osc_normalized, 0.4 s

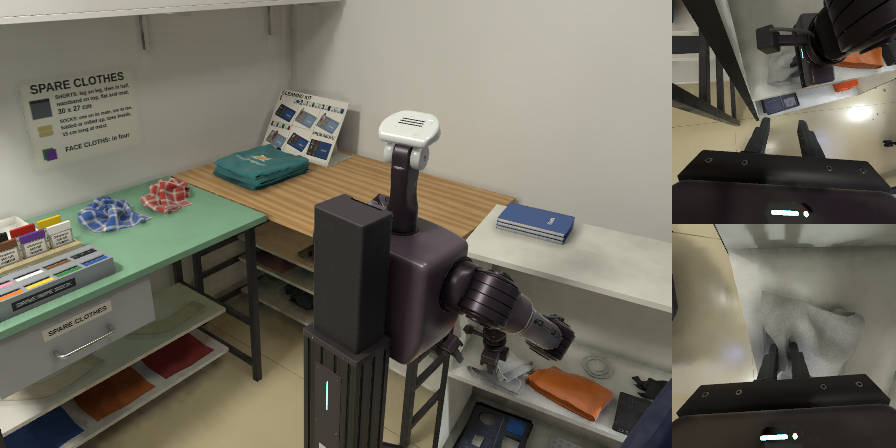R 548 -47 464, 28 6 -96, 94 20 29, 16. L 386 11 573, 54 -16 -82, -12 -99 11, 39. Base. Camera -848 -666 1661, 65 62 -43, 70 -72 2

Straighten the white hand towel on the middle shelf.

[-0.035, -0.005, 0.054, -0.020, 0.099, -0.002, 0.34, 0.000, 0.000, 0.000, 0.000, 0.000, 0.000, 0.29, 0.000, 0.000, 0.000]
